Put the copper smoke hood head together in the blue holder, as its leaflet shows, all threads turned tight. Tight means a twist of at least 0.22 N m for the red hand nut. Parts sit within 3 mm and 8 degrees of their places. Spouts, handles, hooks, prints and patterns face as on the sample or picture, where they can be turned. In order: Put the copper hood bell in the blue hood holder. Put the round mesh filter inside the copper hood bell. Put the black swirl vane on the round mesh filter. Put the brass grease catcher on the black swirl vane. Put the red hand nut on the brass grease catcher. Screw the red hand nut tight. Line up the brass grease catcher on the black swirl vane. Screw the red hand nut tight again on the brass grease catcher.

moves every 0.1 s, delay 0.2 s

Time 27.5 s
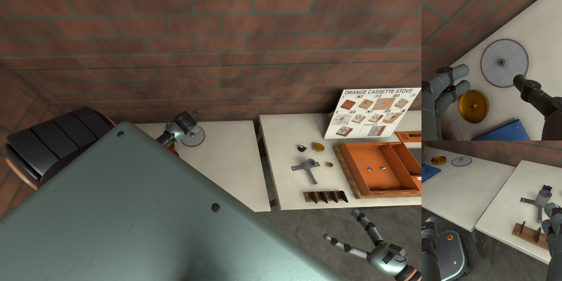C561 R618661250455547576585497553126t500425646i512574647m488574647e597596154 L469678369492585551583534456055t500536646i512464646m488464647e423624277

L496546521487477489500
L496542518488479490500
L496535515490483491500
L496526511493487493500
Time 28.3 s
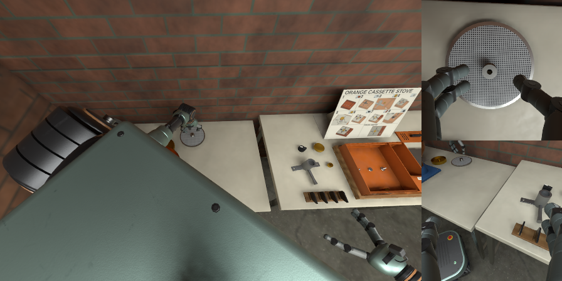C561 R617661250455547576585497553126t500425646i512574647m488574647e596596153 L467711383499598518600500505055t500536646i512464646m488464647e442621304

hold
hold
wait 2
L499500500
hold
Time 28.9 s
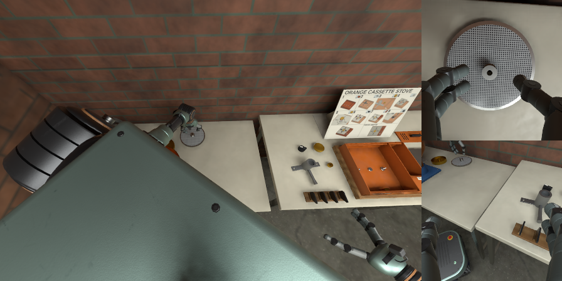C561 R617661250455547576585497553126t500425646i512574647m488574647e596596153 L467712383499598518600500506055t500536646i512464646m488464647e443621305

hold
L499506499t500498500i500501501m500502500
L499514499t500495500i500505501m500505500
L499520499t500495500i500505500m500505500
L499521500500500501500t500495500i500505500m500505500
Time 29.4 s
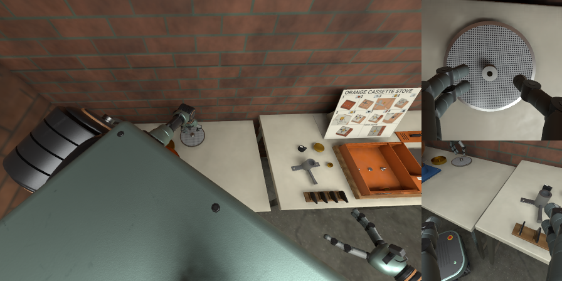C561 R618661250455547576585497553126t500425646i512574647m488574647e597596154 L467713383499598518600500506055t500536646i512464646m488464647e444621306

L499517499t500494500i500506500m500505500
L500511499t500494500i500505500m500506500
L499505499t500494500i500506500m500506500
Lt500494500i500506500m500506500
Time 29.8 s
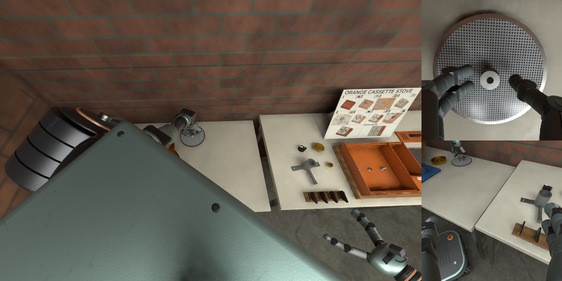C561 R617661250455547576585497553126t500425646i512574647m488574647e596596153 L467722383499598517600500506042t500530646i512470647m488470647e450619310

Lt500494500i500506500m500506500
Lt500494500i500506500m500506500
Lt500494500i500506500m500506500
Lt500494500i500506500m500506500
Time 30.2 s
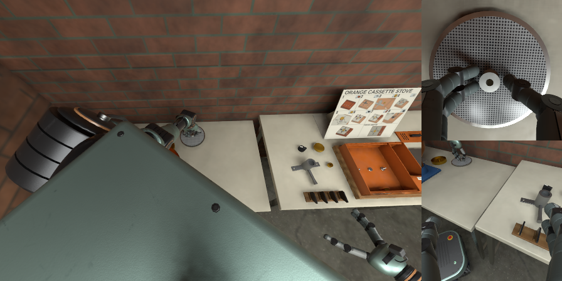C561 R617661250455547576585497553126t500425646i512574647m488574647e597596153 L467723383498598517600501505027t500522646i512477647m488477647e452618311

Lt500499500i500506500m500506500
Lt500498499i500501499m500502499
Lt500490496i500506497m500508497
Lt500480492i500512495m500513495
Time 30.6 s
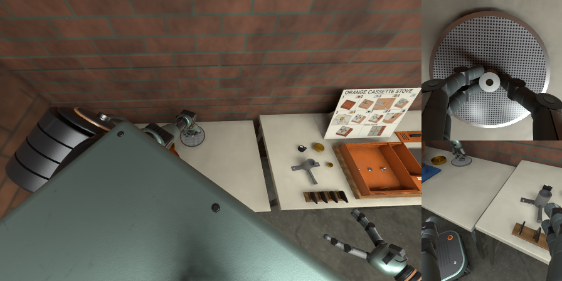C561 R617661250455547576585497553126t500425646i512574647m488574647e596596154 L467723383498598517600501505019t500519646i512483647m488482648e452618311

Lt500475488i500517493m500518493
Lt500477489
Lm500519493
Lt500480491i500513495m500517494
Lt500484493i500510497m500514495
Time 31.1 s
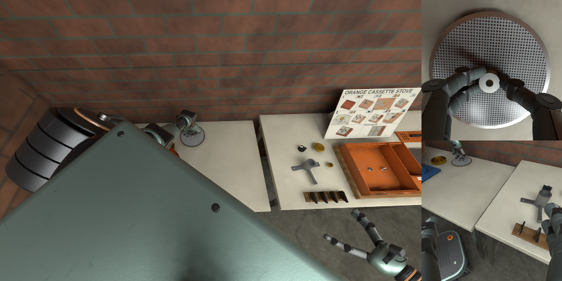C561 R617661250455547576585497553126t500425646i512574647m488574647e596596153 L467723383498598517600501506015t500516645i512485646m488482647e452618311

hold
L499498500
L499494500
L499488500
L499478499
L500468499501500499500
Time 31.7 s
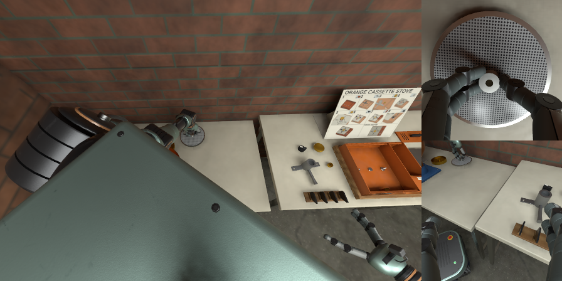C561 R617661250455547576585497553126t500425646i512574647m488574647e596596153 L467722383498598517600501506015t500516645i512485646m488482647e451619310

L507462498503502498500t500483492i500511495m500515494
L516459499506505498500t500481491i500513494m500517493
L526461500509508497500t500479490i500515494m500518493
L534464500511509497500t500478489m500519492
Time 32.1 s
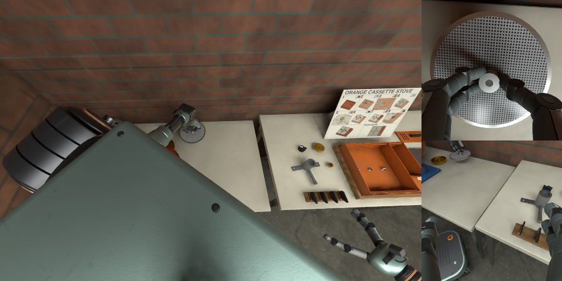C561 R618661250455547576585497553126t500425646i512574647m488574647e597596153 L470708383500598521600499503015t500516645i512485646m488482647e442621303

L538465500510510498500
L537465500508511499500
L538465500505511500500
L537465500502510501500
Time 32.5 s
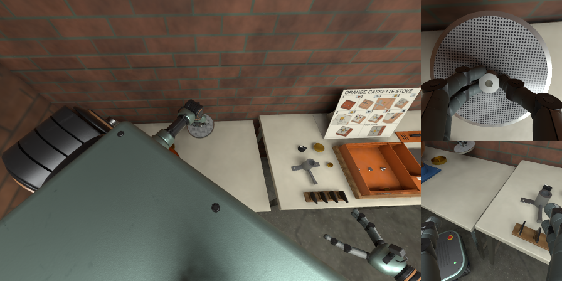C561 R618661250455547576585497553126t500425646i512574647m488574647e596596154 L484693384507594534599497489014t500515645i512485646m488482647e440624296

L537464501500510502500
L537464502498511503500
L538463502495511503500
L537465501492510504500
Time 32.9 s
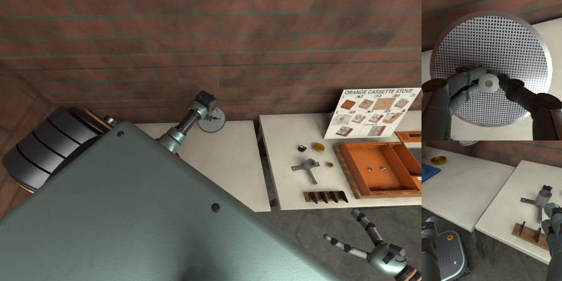C561 R618661250455547576585497553126t500425646i512574647m488574647e597596154 L501678384510593535596499473014t500515645i512485646m488482647e449625296

L534467501491509504500
L529472501491508504500
L520479501492506503500
L511487500495504502500
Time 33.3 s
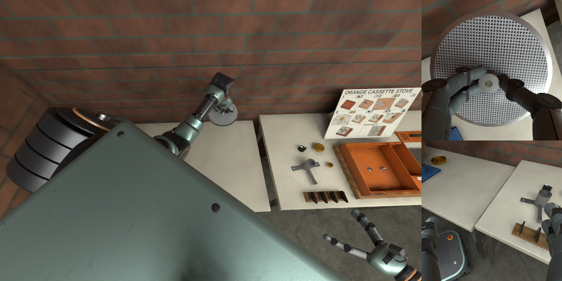C561 R617661250455547576585497553126t500425646i512574647m488574647e596596153 L516664385509597523591501459014t500515645i512485646m488482647e465621305

L503494499
hold
hold
hold
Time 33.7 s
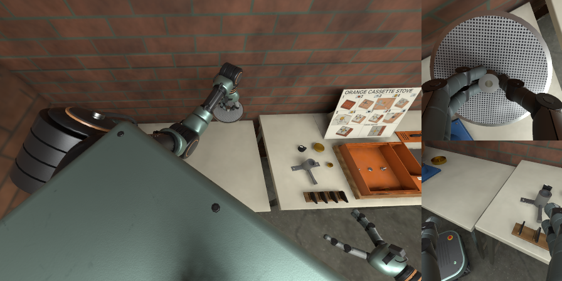C561 R617661250455547576585497553126t500425646i512574647m488574647e596596153 L521659385507598516589501455014t500515645i512485646m488482647e473616310

Lt500479490m500520491
hold
L498499501
hold
hold
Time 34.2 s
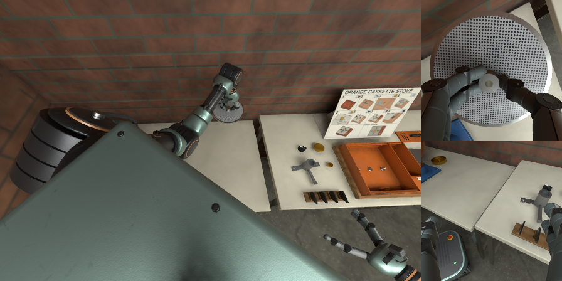C561 R617661250455547576585497553126t500425646i512574647m488574647e596596153 L521659385507598516589501455014t500515645i512485646m488482647e473616310

hold
B499500503
B495498513
B490496527
B486494541
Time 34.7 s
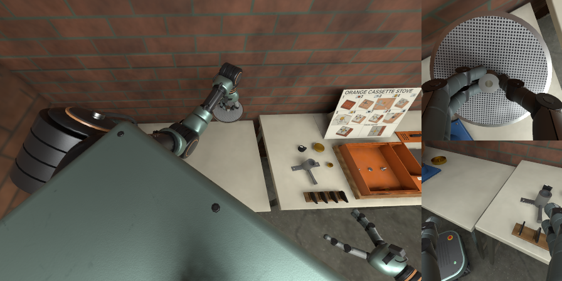C561 R617661250455547576585497553126t500425646i512574647m488574647e596596153 L521659385507598516589501455014t500515645i512485646m488482647e473616310

B482492553
B478490563
B475489568
B474488572
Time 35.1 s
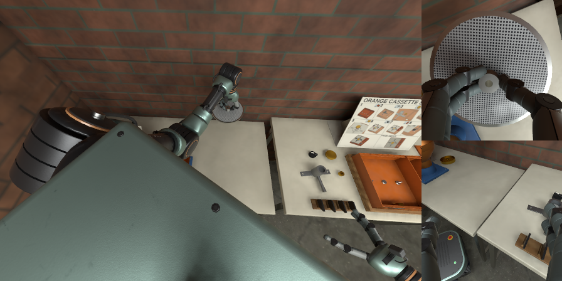C561 R617661250455547576585497553126t500425646i512574647m488574647e596596152 L520659385507598516589501455014t500515645i512485646m488482647e472616309

B475488574
B476488573
B477489567
B479491559
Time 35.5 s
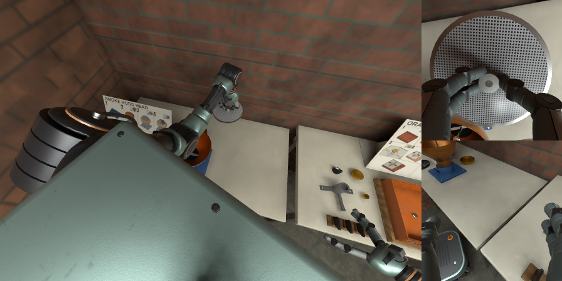C561 R617660250455547576585497553126t500425646i512574647m488574647e597596153 L521659385508598516589501455014t500515645i512485646m488482647e473616310

B483493548
B487495537
B493497522
hold
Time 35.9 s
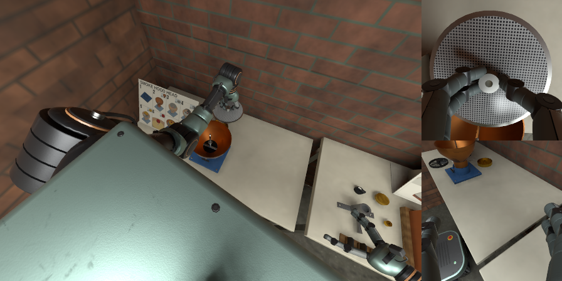C561 R617661250455547576585497553126t500425646i512574647m488574647e597596154 L521659385508598516589501455014t500515645i512485646m488482647e473616311

hold
hold
hold
hold
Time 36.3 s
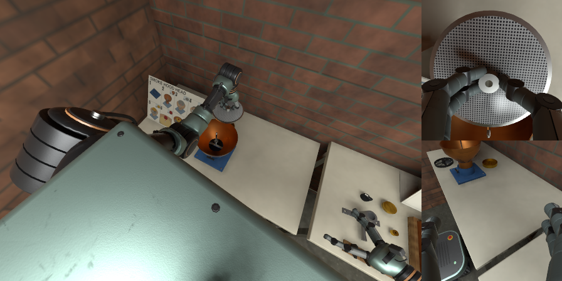C561 R618661250455547576585497553126t500425646i512574647m488574647e596597154 L521659385508598516589501455014t500515645i512485646m488482647e473616311

hold
L498498499
hold
hold
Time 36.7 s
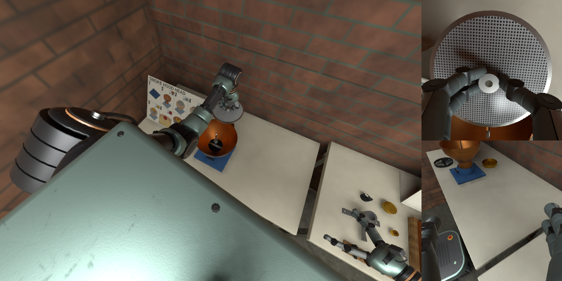C561 R617661250455547576585497553126t500425646i512574647m488574647e596596153 L521659385507598516589501455014t500515645i512485646m488482647e473616310

hold
hold
hold
hold
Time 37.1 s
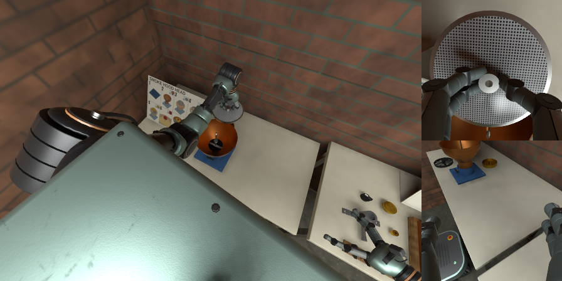C561 R617661250455547576585497553126t500425646i512574647m488574647e596596153 L521659385507598516589501455014t500515645i512485646m488482647e473616310

L498499498
L496499494
L492499487
L486500474500499501500t500480491m500521491
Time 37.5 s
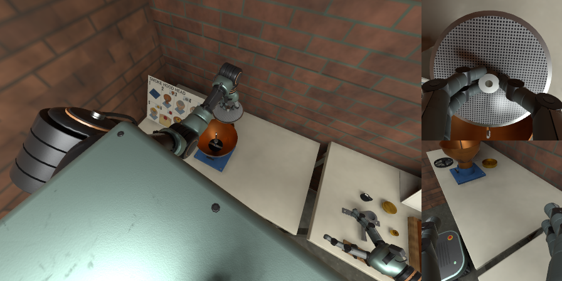C561 R617661250455547576585497553126t500425646i512574647m488574647e596596153 L521659385507598516589501455014t500515645i512485646m488482647e473616310

L480501462499499502500
L477500455
L475501452499499502500
L477501457
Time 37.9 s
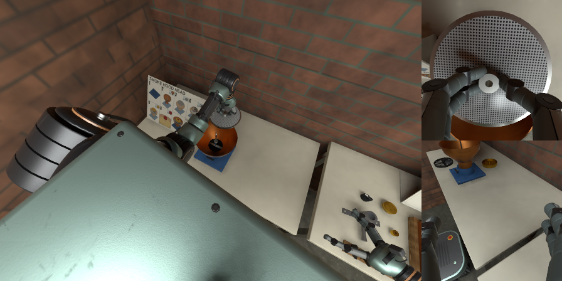C561 R617661250455547576585497553126t500425646i512574647m488574647e596596153 L516660375506599516590502456014t500515645i512486646m488482647e468622301

L481502464499499501500
L487508477499500501500
L493513489499500501500
L497512496
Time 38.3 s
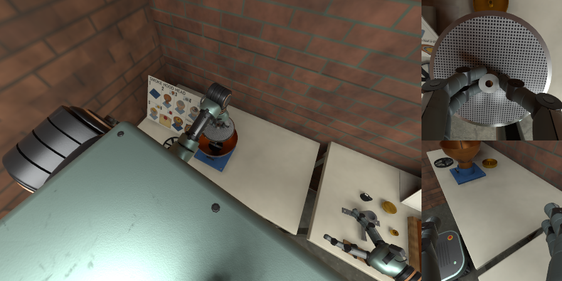C561 R617661250455547576585497553126t500425646i512574647m488574647e596596154 L507661357504599516590503457014t500515645i512486646m488482647e460628287

L498509499
L499506500
L499504500
hold
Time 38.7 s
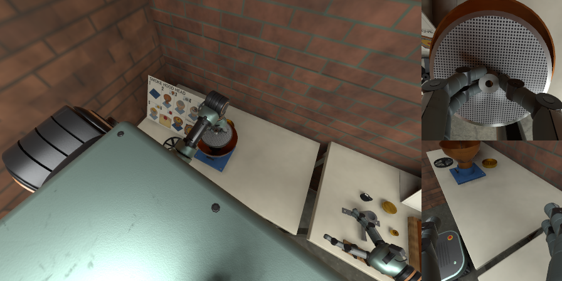C561 R617661250455547576585497553126t500425646i512574647m488574647e596596154 L505665353503599515590504457014t500515645i512486646m488482647e458629282

L498503500i500512496
hold
hold
L499501500498500500500
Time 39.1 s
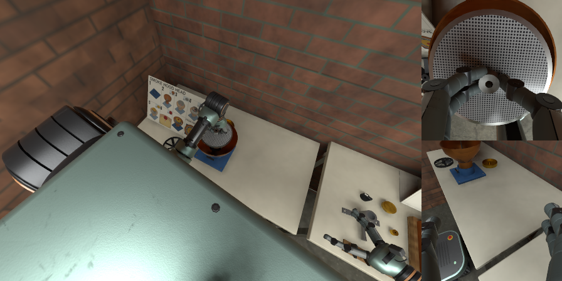C561 R618661251455547576585497553126t500425646i512574647m488574647e596597154 L506666354503599515590504457014t500515645i512486646m488482647e459629283

L498499500497500501500
L498498500497500501500
L498498500498500500500
L498498500499500500500
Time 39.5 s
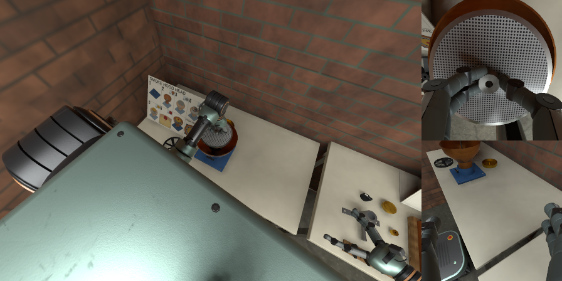C561 R618661251455547576585497553126t500425646i512574647m488574647e596597154 L505666354503599513590503457014t500515645i512486646m488482647e459629284

L498498500499500500500
L498499500499500500500
L499501500499500500500
R499499500 L499502500
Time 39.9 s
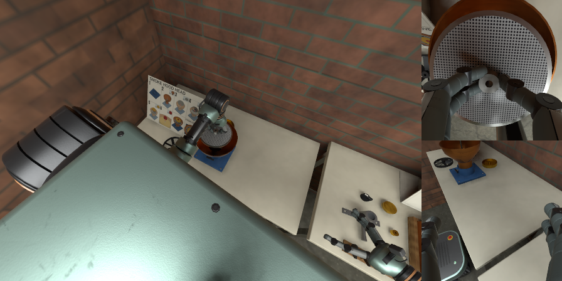C561 R617661250455547576585497553126t500425646i512574647m488574647e596596154 L505666354502599511590503457014t500515645i512486646m488482647e459628285

L499503500
L499504500
hold
hold
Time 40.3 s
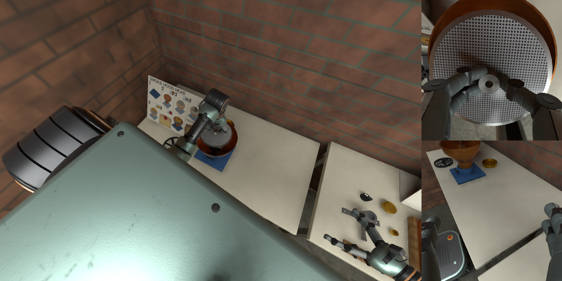C561 R618661250455547576585497553126t500425646i512574647m488574647e596596154 L505666354502599510590502457013t500515645i512487646m488482646e459628286

hold
hold
L498503499
L498502499
hold
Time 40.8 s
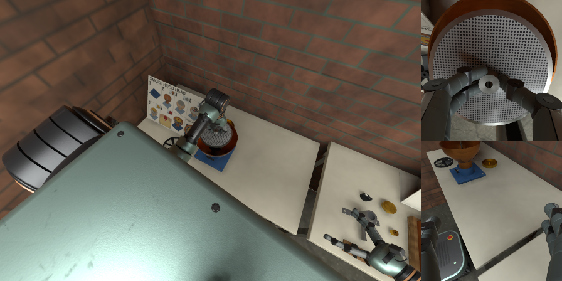C561 R618661251455547576585497553126t500425646i512574647m488574647e596597154 L505666354502599510590502457013t500515645i512487646m488482646e459628286

L498501500
L499500501
L499500500
L499499499
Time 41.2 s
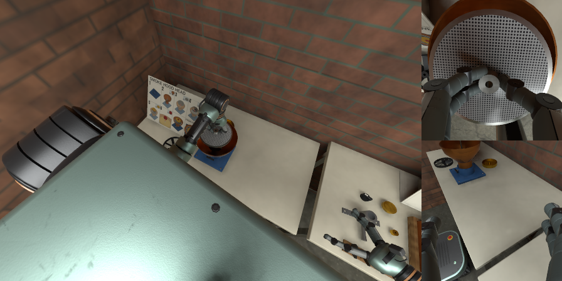C561 R618661251455547576585497553126t500425646i512574647m488574647e596597154 L505666354502599510590502457013t500515645i512487646m488482646e459628286

Lm500522490
L500500499
L500501499
L499501499
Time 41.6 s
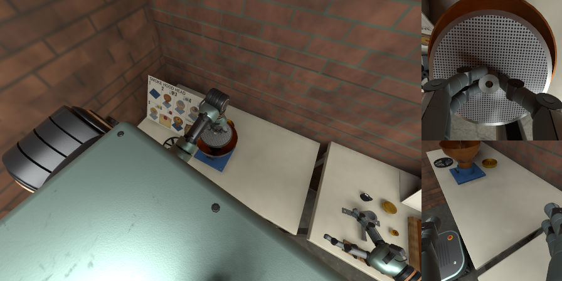C561 R618661250455547576585497553126t500425646i512574647m488574647e596596154 L505666354502600510590502457013t500515645i512487646m488482646e459628286

L498502500
L498502500
L498501499
L497500499
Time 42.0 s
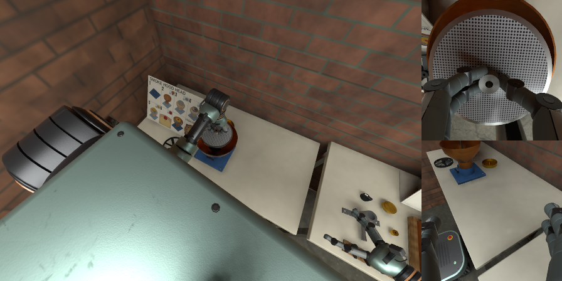C561 R618661250455547576585497553126t500425646i512574647m488574647e596596154 L506666354502599510590502457013t500515645i512487646m488482646e459628286

hold
L496499500
L496499499
L498501499
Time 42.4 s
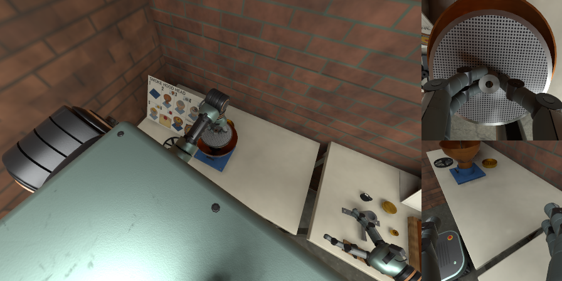C561 R618661250455547576585497553126t500425646i512574647m488574647e596596154 L505666354502600510590502457013t500515645i512487646m488482646e459628286

hold
L499502500
L500502500
L499501500
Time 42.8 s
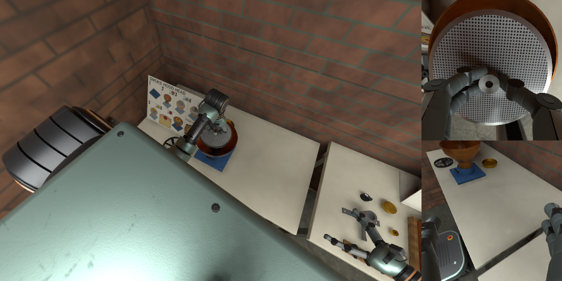C561 R618661250455547576585497553126t500425646i512574647m488574647e596596154 L505666353502599510590502457013t500515645i512487646m488482646e458628286

L498500502
L499500502
L499499502
hold
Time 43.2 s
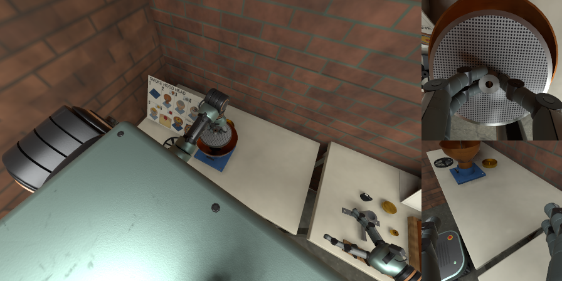C561 R618661251455547576585497553126t500425646i512574647m488574647e596597154 L505666354502600510590502457013t500515645i512487646m488482646e458628286

L499499501
L500498501
hold
L499500500
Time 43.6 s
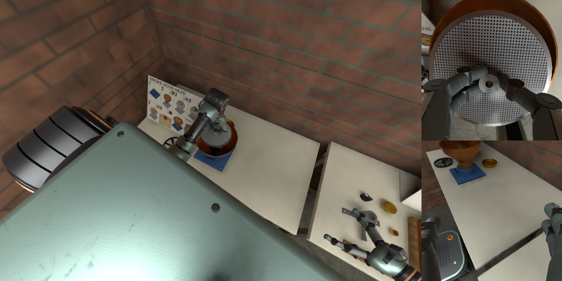C561 R618661250455547576585497553126t500425646i512574647m488574647e596596154 L505666354502600510590502457013t500515645i512487646m488482646e458628286

L499502499
L499503499
L498504499
L498503499
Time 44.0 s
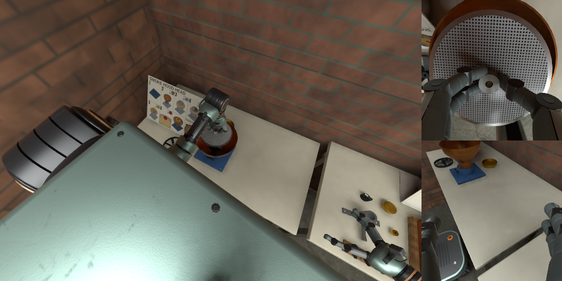C561 R617661250455547576585497553126t500425646i512574647m488574647e596596154 L505666355502599510590502457013t500515645i512487646m488482646e459628287

L499502498
L500501499
L499501500
L499502500
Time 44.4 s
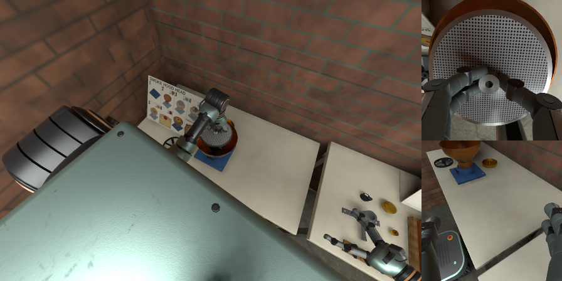C561 R618661250455547576585497553126t500425646i512574647m488574647e596597154 L505666355502599510590502457013t500515645i512487646m488482646e459628287

hold
L498503499
L499503499
L500501499
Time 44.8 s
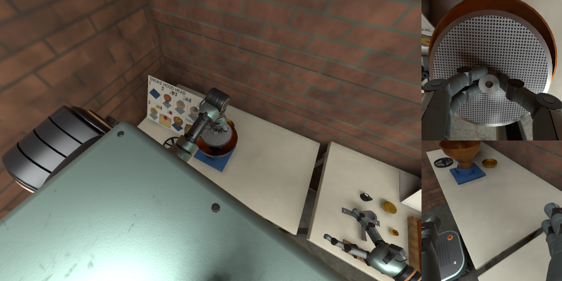C561 R618661251455547576585497553126t500425646i512574647m488574647e596596154 L505666355502599510590502457013t500515645i512487646m488482646e459628287

L499501498
L498502498
hold
L498500500
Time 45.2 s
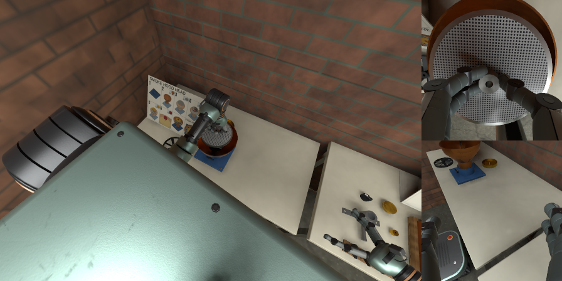C561 R618661250455547576585497553126t500425646i512574647m488574647e596597154 L506667354502600510590502457013t500515645i512487646m488482646e459628286

L498501500
L498502500500500499500
L498503499
L498503499
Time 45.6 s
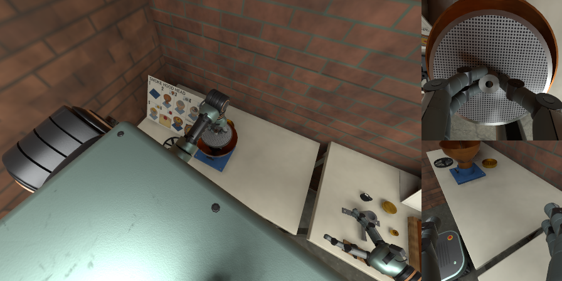C561 R617661250455547576585497553126t500425646i512574647m488574647e596596154 L505668354502599510590502457013t500515645i512487646m488482646e459628286

L499503500500500499500
L499502500
L498502500
L498502500
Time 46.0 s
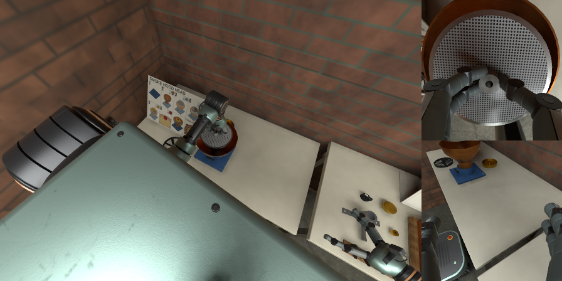C561 R617661250455547576585497553126t500425646i512574647m488574647e596596154 L506669354504599510590501457013t500515645i512487646m488482646e458628286

L498503499
L499503499500500499500
L499503500
L498502500
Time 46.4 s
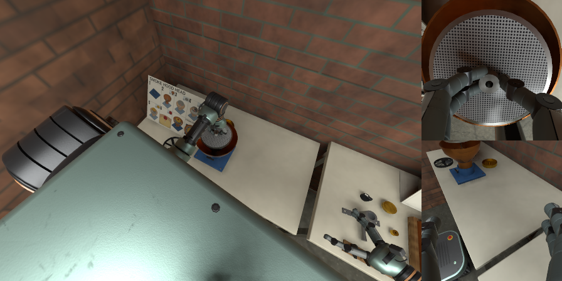C561 R617661250455547576585497553126t500425646i512574647m488574647e596596154 L506671354504599510590501457013t500515645i512487646m488482646e457628285

L498502499
L499503499
L499503499499500500500
L499502500
